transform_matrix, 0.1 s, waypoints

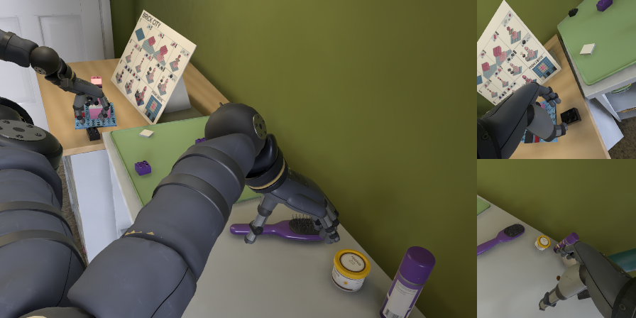R 370 -450 1051, 0 0 -100, 88 -48 0, 96, tips 15 -12 123, 21 106 124, 4 106 125, -13 107 122, -28 104 102. L 454 357 866, 0 7 -100, -99 13 1, 42, tips 15 -18 124, 24 -75 125, 6 -76 125, -10 -40 66, -21 -39 60. Base. Camera -37 -701 1492, 62 56 -56, 71 -70 9
right matrix: 0.476 0.879 0.003 0.370 0.879 -0.476 0.004 -0.450 0.005 0.001 -1.000 1.051; gripper: 0.096; thumb: 0.015 -0.012 0.123; index: 0.021 0.106 0.124; middle: 0.004 0.106 0.125; ring: -0.013 0.107 0.122; little: -0.028 0.104 0.102
left matrix: -0.126 -0.992 -0.002 0.454 -0.990 0.125 0.070 0.357 -0.069 0.010 -0.998 0.866; gripper: 0.042; thumb: 0.015 -0.018 0.124; index: 0.024 -0.075 0.125; middle: 0.006 -0.076 0.125; ring: -0.010 -0.040 0.066; little: -0.021 -0.039 0.060
base: 0.000 0.000 0.000

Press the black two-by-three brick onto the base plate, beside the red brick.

left matrix: -0.265 -0.964 0.003 0.454 -0.964 0.265 0.004 0.358 -0.004 -0.002 -1.000 0.852
